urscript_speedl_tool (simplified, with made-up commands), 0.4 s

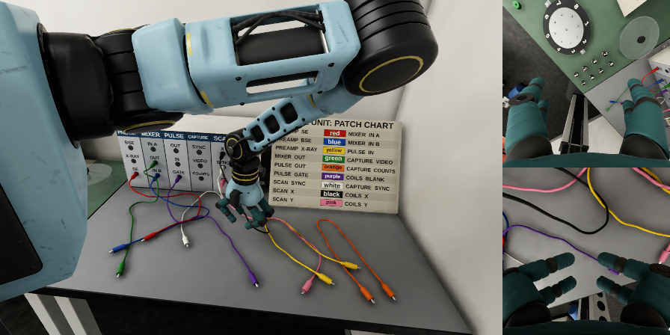R -7 432 495, 0 100 3, 87 2 -50, 26, tips 19 -21 109, 19 21 109, -19 21 109, -19 -21 109. L -661 158 548, 0 100 0, 69 0 73, 112, tips 19 66 131, 19 -66 131, -19 -66 131, -19 66 131. Base. Camera 520, 1 48 88, 100 -3 0

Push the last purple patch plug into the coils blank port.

right: speedl(in_tool([-0.112, 0.062, 0.088, 0.01, 0.00, -1.47]), a=5)
right: rq_move(195)
right: set_thumb([0.000, 0.000, 0.000])
right: set_index([0.000, 0.000, 0.000])
right: set_middle([0.000, 0.000, 0.000])
right: set_ring([0.000, 0.000, 0.000])
left: speedl(in_tool([0.000, 0.000, 0.000, 0.00, 0.00, 0.00]), a=5)
left: rq_move(0)
left: set_thumb([0.000, 0.000, 0.000])
left: set_index([0.000, 0.000, 0.000])
left: set_middle([0.000, 0.000, 0.000])
left: set_ring([0.000, 0.000, 0.000])
set_base([0.000, 0.000, 0.000])
